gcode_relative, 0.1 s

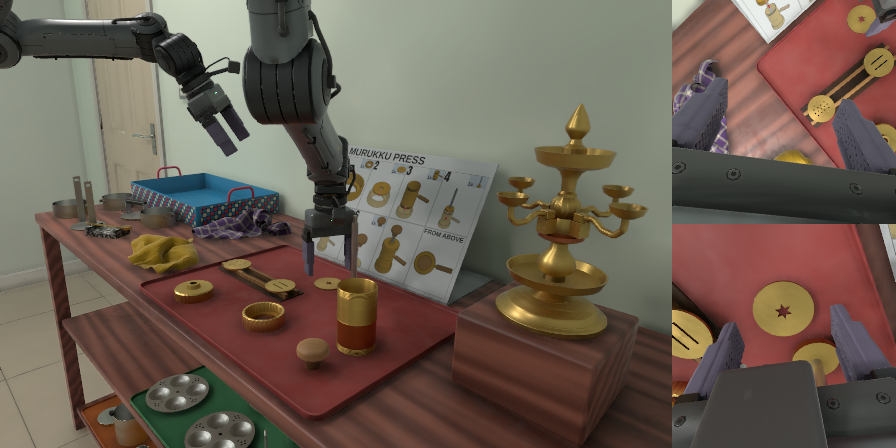R 408 -109 47, 0 0 -100, 80 -60 0, 80. L 407 138 291, 39 -36 -85, -88 -43 -21, 94. Base. Camera -364 -581 401, 83 49 -28, 51 -86 1

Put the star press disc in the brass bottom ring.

T1 G91 G1 X0.1 Y0.1 Z-5.6
